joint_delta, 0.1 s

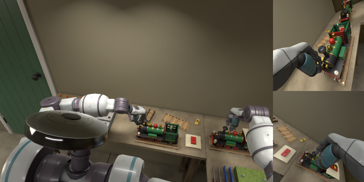R joints 72 101 -42 100 96 -55 3, 601 -684 255, 0 -1 -100, 100 0 0, 16, tips 21 40 153, 34 76 155, 9 76 155. L joints 100 28 -81 117 48 -71 50, 635 -132 112, 4 -2 -100, -76 65 -4, 5, tips 21 -45 153, 34 -71 155, 9 -70 154. Torso joints 443. Base. Camera -212 -284 1115, 75 15 -64, 21 -98 1

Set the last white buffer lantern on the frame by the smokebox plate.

R500501499500501502500501t500499500i500500500m500500500 L491493496494484505503495t501492498i499505498m500503499 B500500500
